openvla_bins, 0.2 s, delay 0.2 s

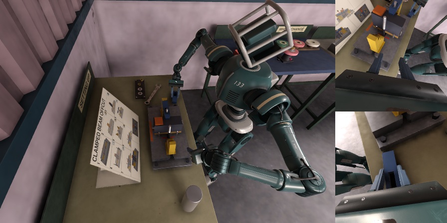R 55 -116 1280, -9 99 5, -100 -9 2, 34. L 126 174 805, -30 -5 95, 93 -25 28, 44. Base. Camera 896, 5 -66 -75

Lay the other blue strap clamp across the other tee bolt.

129 121 101 128 127 126 1 128 128 128 128 128 128 103 128 128 128
